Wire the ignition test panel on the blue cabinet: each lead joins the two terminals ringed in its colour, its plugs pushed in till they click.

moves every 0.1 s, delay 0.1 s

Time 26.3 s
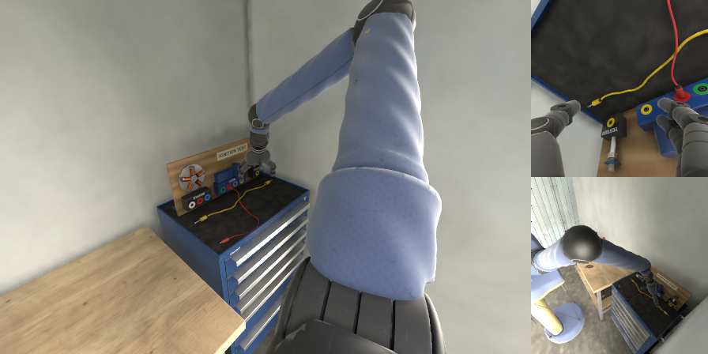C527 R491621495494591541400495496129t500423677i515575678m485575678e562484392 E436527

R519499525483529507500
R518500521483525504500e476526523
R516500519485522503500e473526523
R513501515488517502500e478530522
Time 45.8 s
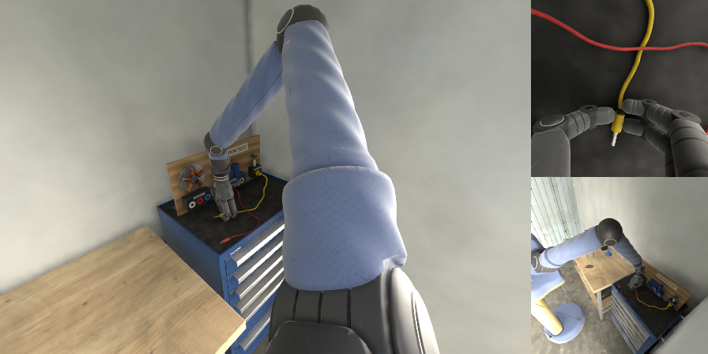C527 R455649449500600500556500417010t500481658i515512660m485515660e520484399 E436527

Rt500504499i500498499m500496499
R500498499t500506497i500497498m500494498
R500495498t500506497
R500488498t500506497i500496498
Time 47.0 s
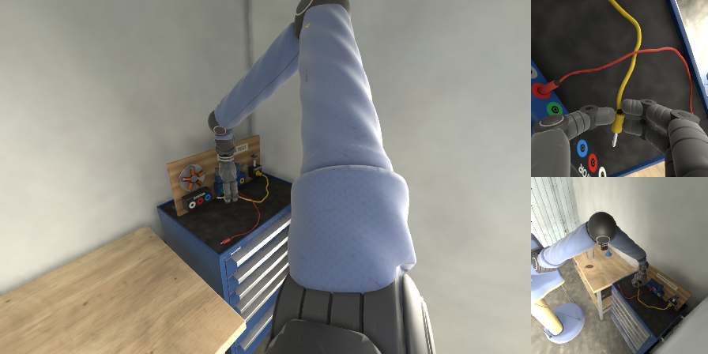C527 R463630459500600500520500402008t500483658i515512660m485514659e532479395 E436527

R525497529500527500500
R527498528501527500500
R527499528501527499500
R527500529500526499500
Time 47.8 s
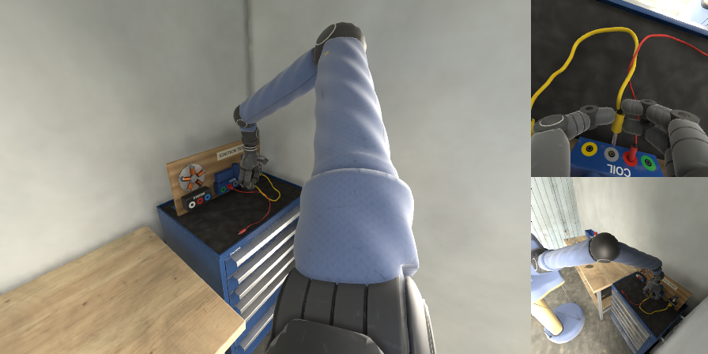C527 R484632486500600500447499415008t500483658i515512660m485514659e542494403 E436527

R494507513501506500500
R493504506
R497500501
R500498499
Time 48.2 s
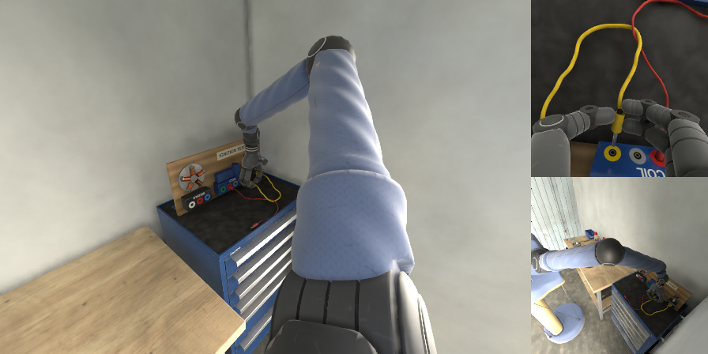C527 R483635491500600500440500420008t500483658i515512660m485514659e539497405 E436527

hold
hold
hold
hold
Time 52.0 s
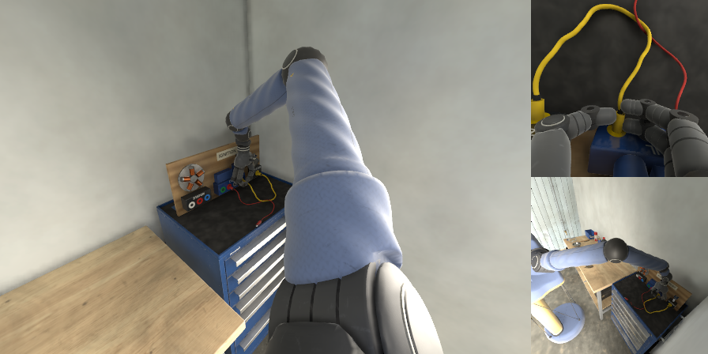C527 R473637501500600500442500418005t500485657i515511659m485514660e524502409 E436527

hold
Rt500516490i500486492m500485491
Rt500507496i500496497m500494496
Rt500496501i500507500m500504500
Rt500492502i500511501m500508501
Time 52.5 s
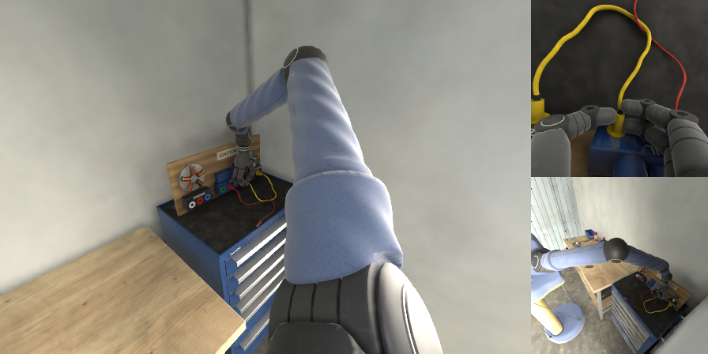C527 R473637501500600500442500418007t500483657i515511659m485514660e525502408 E436527

Rt500492502i500512501m500509500
Rt500493502i500508501
Rt500498500i500503500m500502500
hold
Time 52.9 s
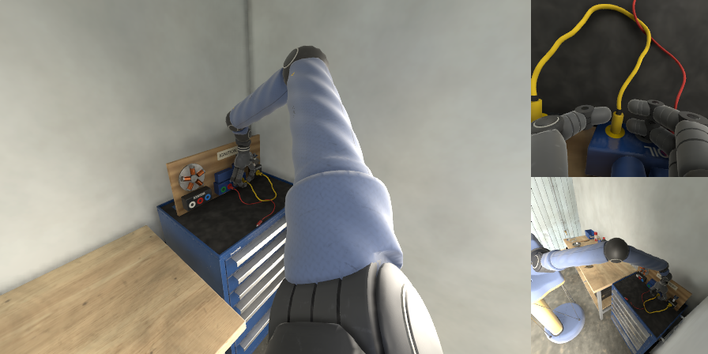C527 R473638500500600500442500418025t500475659i515523660m485523660e525502408 E436527

R501491497t500502500i500499500
R503478496t500501500
R505471494503496500500e502482492
R508474490507489500500e511476488
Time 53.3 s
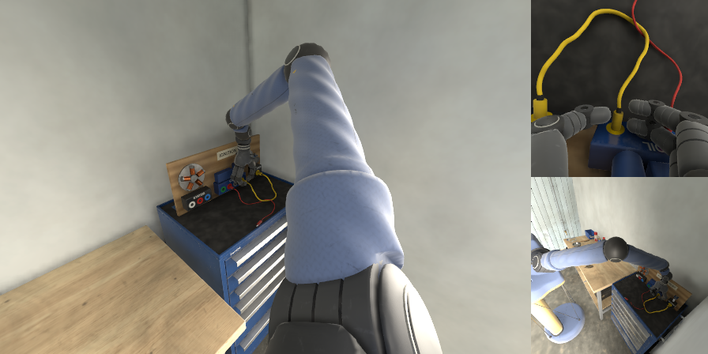C527 R474632499500600501443500418024t500476659i515522660m485522660e527496405 E436527

R510479488509484500500e520478487
R512483488511482500500e526482487
R513489488514479499500e527481485
R515494486516477498500
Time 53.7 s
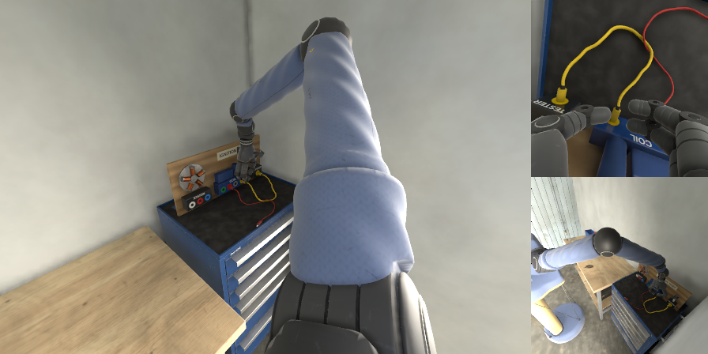C527 R478624496498599516465514407024t500476659i515522660m485522660e539485398 E436527

R516495483517474495500
R517496481518469492500
R519498479517465488500
R520499480513463484500e496478484
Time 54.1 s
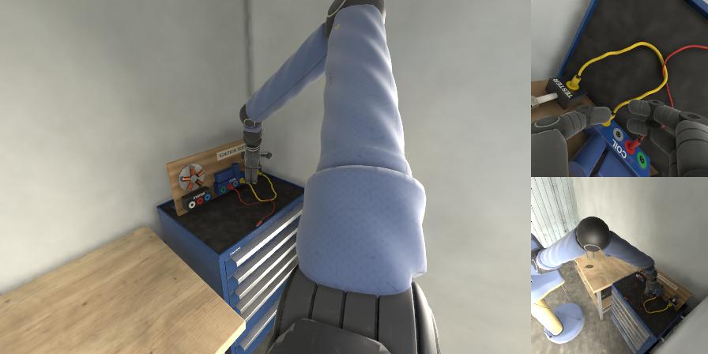C527 R485623490494592539509539409024t500476659i515522660m485522660e548473388 E436527

R521501481507462482500e486480487
R520502482500462481500e483484491
R520502482495462480500
R520502484491462481500
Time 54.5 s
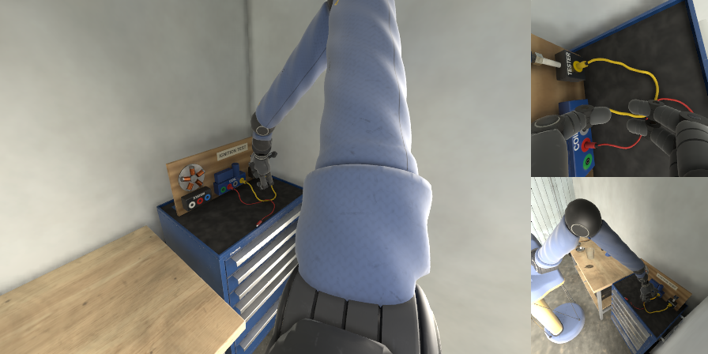C527 R494624482494590542567535434024t500476659i515522660m485522660e540464382 E436527

R519502484487462484500
R519503484483463486500
R519506485481464489500e481509511
R518510485482464492500e499519517
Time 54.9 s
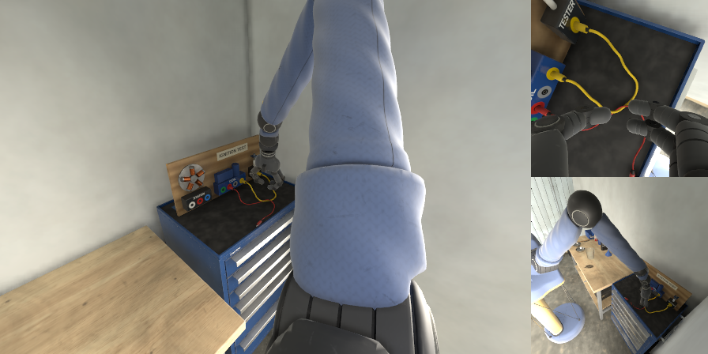C527 R502627475498598520597507479024t500476659i515522660m485522660e531462382 E436527

R518512487485468495500e501521518
R513512490490477497500e493517515
R507509493495485499500e491512512
R502505495498492500500e495509509
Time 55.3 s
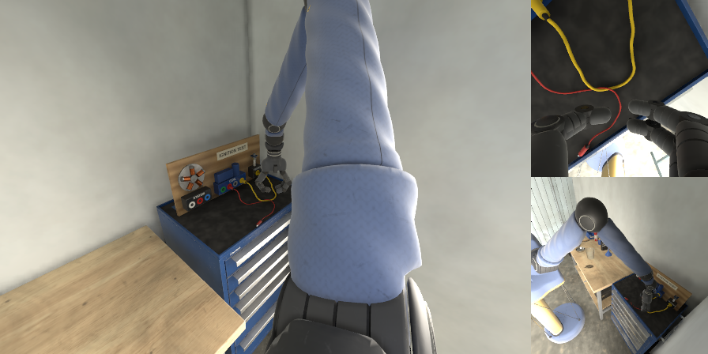C527 R508632470500600502598500517024t500476659i515522660m485522660e531466385 E436527

R501501496500497500500e498508506
R501499498e499507505
Re499507506
R501498499500500500500
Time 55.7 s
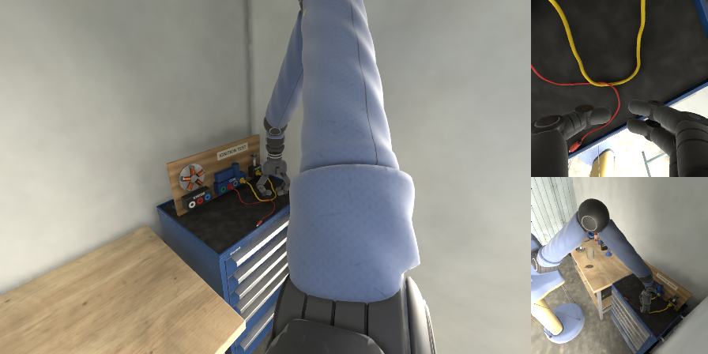C527 R509633469500600500597500525024t500476659i515522660m485522660e530467386 E436527

hold
R500502498500499500500
R500510497500497500500
R500519497500495500500
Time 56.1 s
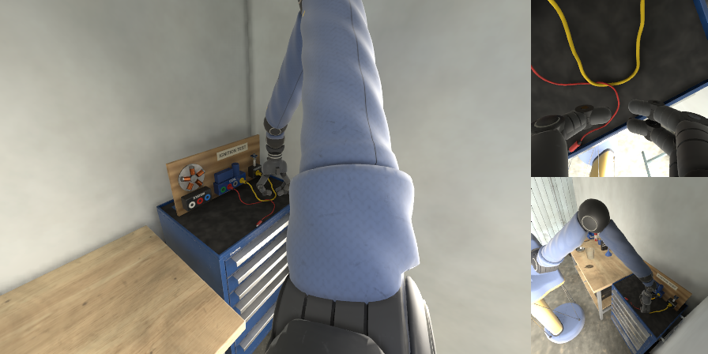C527 R509635469500600500597500526024t500476659i515522660m485522660e529468387 E436527

R500527498500493500500
R500528498501493500500
R500521498
R501512498
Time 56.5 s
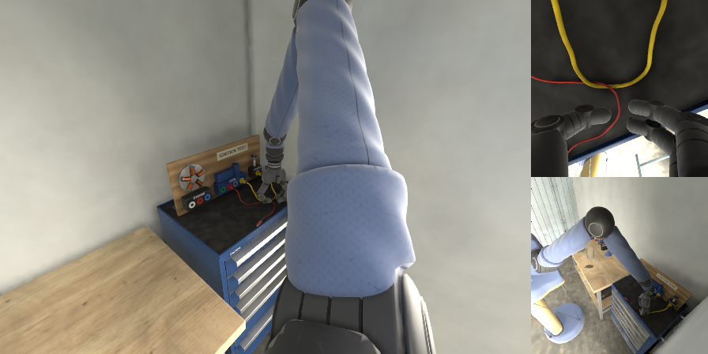C527 R509646468500600500594500535024t500476659i515522660m485522660e527474392 E436527

R501505498500500500500
R500501498
hold
hold
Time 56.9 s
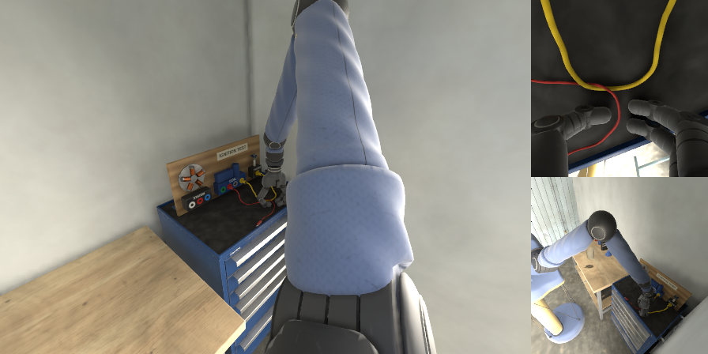C527 R509649469500600500594500535023t500476658i515522660m485522660e527476394 E436527

Rt500504500i500495500m500495500
hold
hold
R501501498t500503501i500496501m500496501
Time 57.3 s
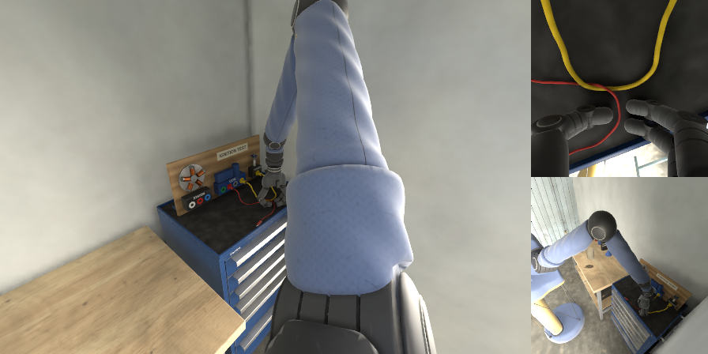C527 R509649469500600500594500535016t500479658i515518660m485518659e527476394 E436527

Ri500496501m500496501
Rt500503501i500496501m500496501
Rt500504500i500495500m500495500
Rt500504500i500495500m500495500
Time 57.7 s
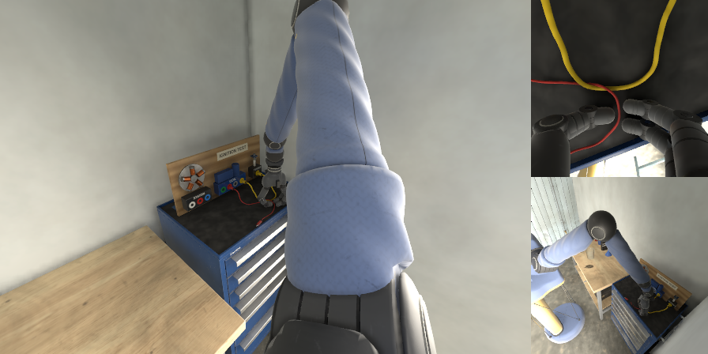C527 R509649469500600500594500535009t500482658i515514660m485514660e527476394 E436527

Rt500504500i500495500m500495500
Rt500503501i500496501m500496501
Rt500503501i500496501m500496501
Rt500504501i500496501m500496501
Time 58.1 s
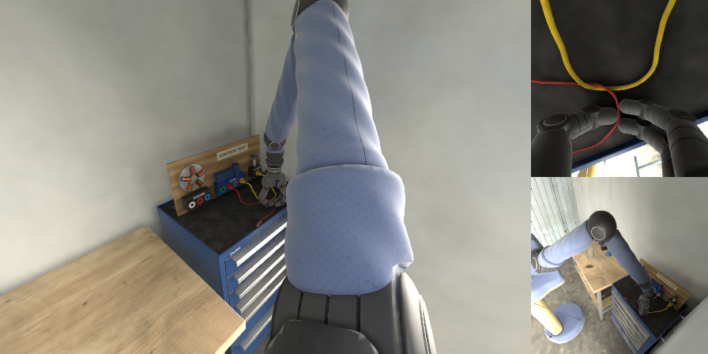C527 R509649469500600500594500535000t500487658i515508660m485508660e527476394 E436527

Rt500504500i500495500m500495500
Rt500505500i500495500m500495500
Rt500501499i500499499m500499499
Rt500503498i500497498m500498498
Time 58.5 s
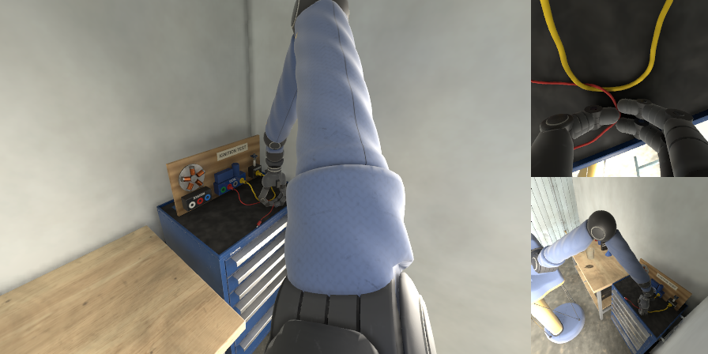C527 R509648469500600500594500535000t500488659i515506661m485506660e527476394 E436527

Rt500505497i500496498m500496498
Ri500495498
hold
R500501498t500505498
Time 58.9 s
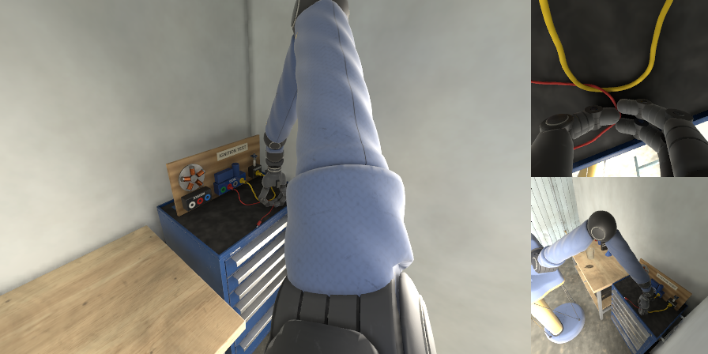C527 R509649469500600500594500535000t500489658i515506660m485505659e527476394 E436527

hold
hold
hold
hold
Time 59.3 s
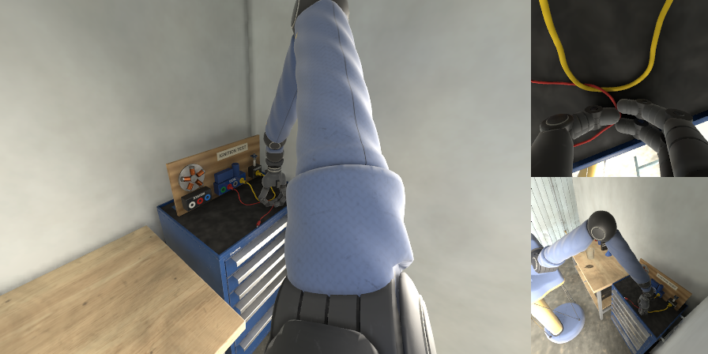C527 R509649469500600500594500535000t500489658i515506660m485505659e527476394 E436527

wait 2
R500500498
R500497498
R499493498
R498487497
R495480495
R490474492
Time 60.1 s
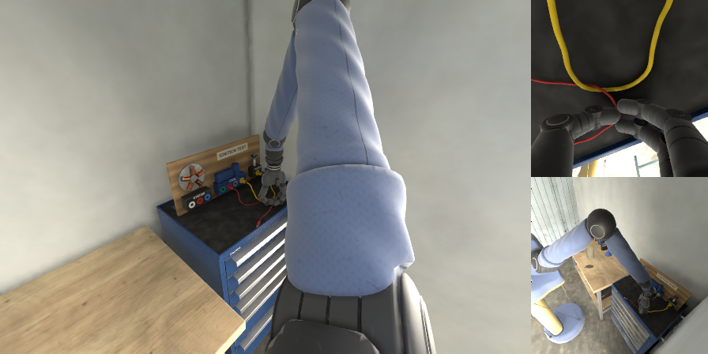C527 R507644468500600500594500535000t500489658i515506660m485505660e527472391 E436527

R485470488500503500500e502488491
R481468485500507500500e517490490
R479468484500511500500e530496493
R479469484500516500500e529499495
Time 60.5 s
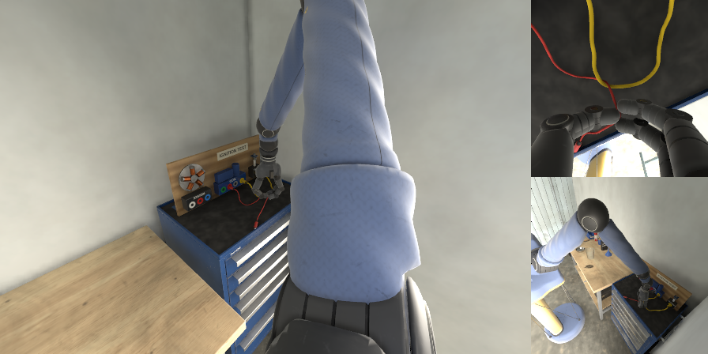C527 R500631463500600501597500526000t500489658i515506660m485505660e535465385 E436527

R479471483499518500500e527502498
R478473482499520500500e522503499
R478475482500521500500e512500497
R478476481500521500500e506499497
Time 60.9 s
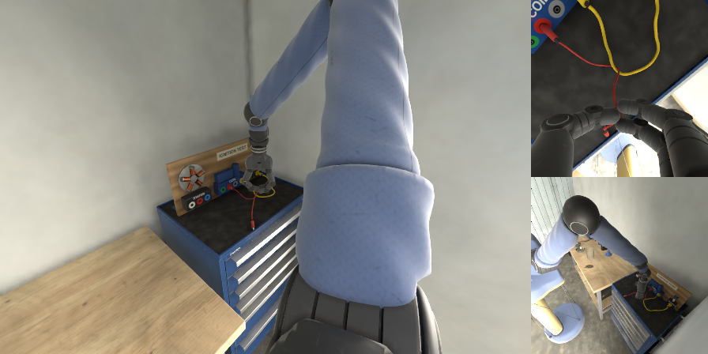C527 R490620455500600501600500496000t500489658i515506660m485505660e544464381 E436527

R477477480499520500500e514506502
R476478478499519500500e517510505
R477480477500518500500e508505503
R475480476500516500500e499499499
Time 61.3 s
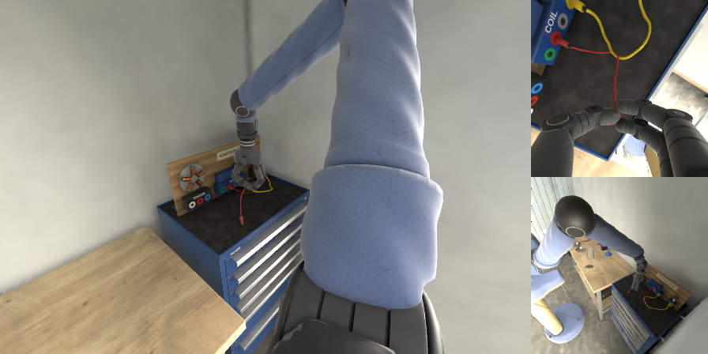C527 R481612448500600501595500470000t500489658i515506660m485505660e550464380 E436527

R473481473499512500500e494497499
R473485472499507500500e500505504
R476489474e506512510
R484493480500501501500
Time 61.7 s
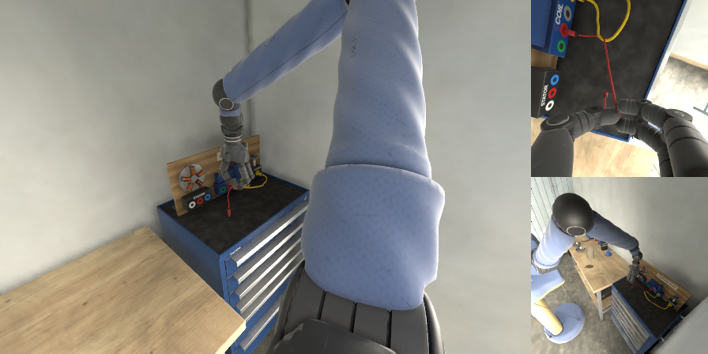C527 R469605436501600501590500455000t500489659i515506660m485505660e551464380 E436527

R489494486
R494496490499500500500
R497496494
hold
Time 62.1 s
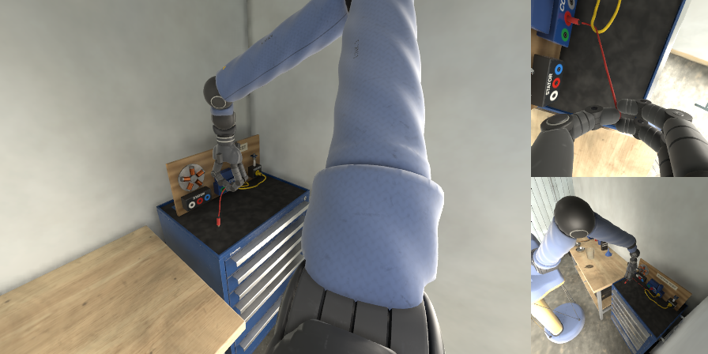C527 R465604432500600500589500455000t500489659i515506660m485505660e550464380 E436527

hold
hold
hold
hold
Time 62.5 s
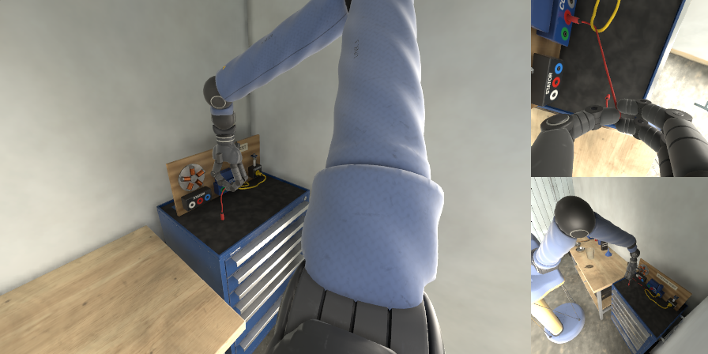C527 R465604432500600500589500455000t500489659i515505660m485505660e550464380 E436527

hold
hold
hold
hold
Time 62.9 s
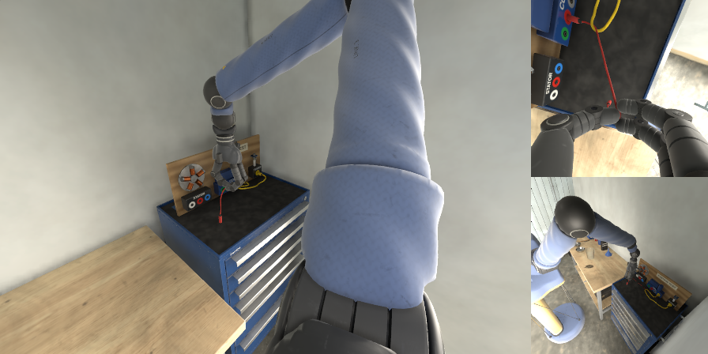C527 R465604432500600500589500455000t500489659i515505660m485505660e550464380 E436527

hold
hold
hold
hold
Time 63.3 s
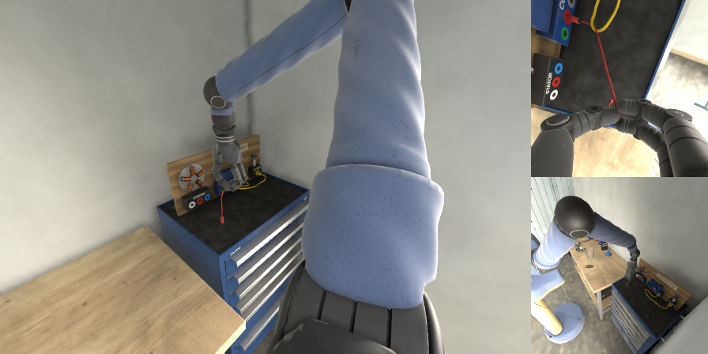C527 R465604432500600500589500455000t500489659i515505660m485505660e550464380 E436527

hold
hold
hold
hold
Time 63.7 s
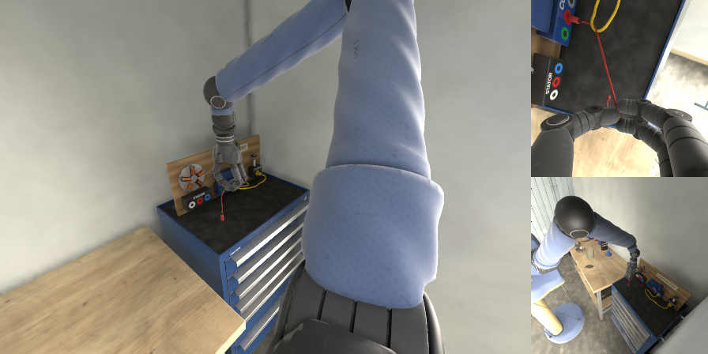C527 R465604432500600500589500455000t500489659i515505660m485505660e550464380 E436527

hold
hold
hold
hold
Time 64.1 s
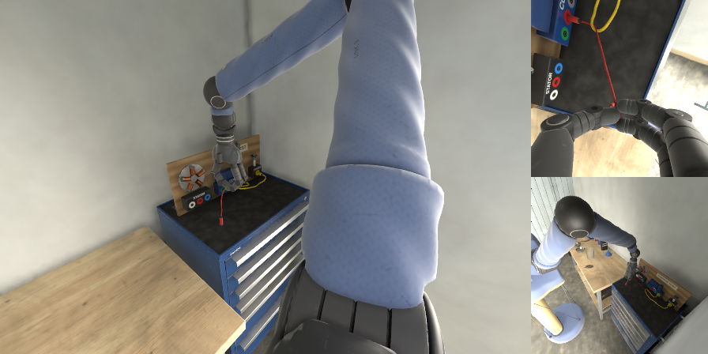C527 R465604432500600500589500455000t500489659i515505660m485505660e550464380 E436527

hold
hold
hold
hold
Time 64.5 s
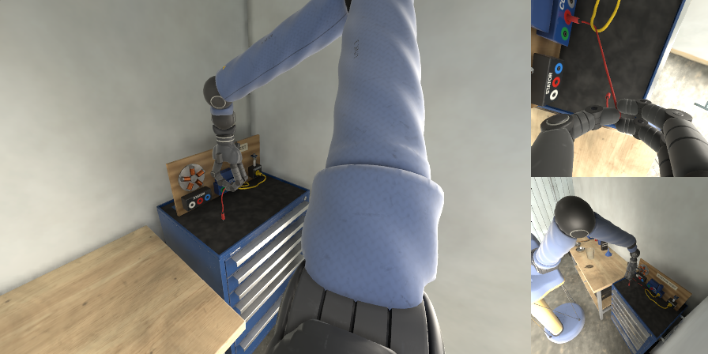C527 R465604432500600500589500455000t500489659i515505660m485505660e550464380 E436527

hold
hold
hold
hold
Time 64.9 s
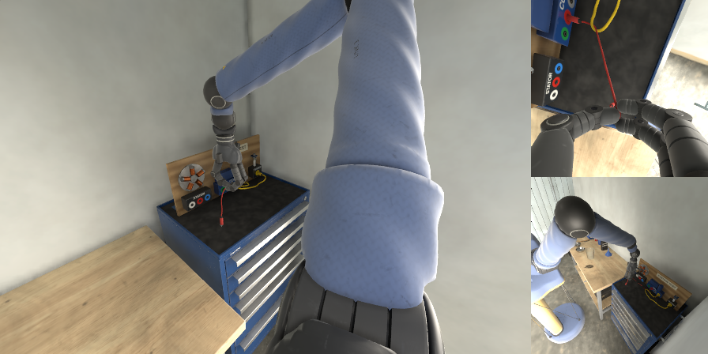C527 R465604432500600500589500455000t500489659i515505660m485505660e550464380 E436527

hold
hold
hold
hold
